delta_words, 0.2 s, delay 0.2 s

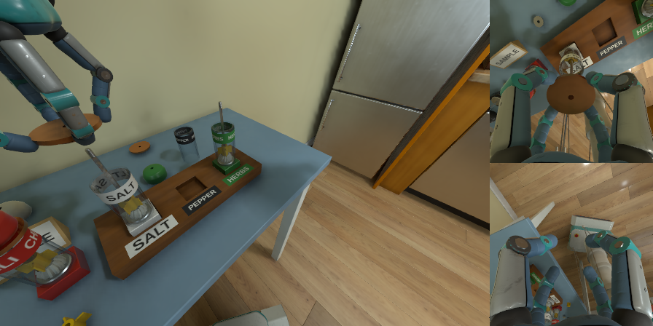R 355 5 222, 0 100 -1, -40 -1 -91, 49, tips 0 -31 123, 32 0 123, 0 31 123, -32 0 123. L -187 85 155, 0 100 0, 53 0 85, 51, tips 0 31 123, 32 0 123, 0 -33 123, -32 0 123. Base. Head -13 42. Camera 1129, 0 67 74, 100 0 0

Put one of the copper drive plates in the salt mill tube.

R right 0 open 1t500500500i500500500m500500500r500500500 L right 1 down 23 away 1 tipaway 0 close 15t500490496i485500495m500516495r515500495 B500500500 E500499
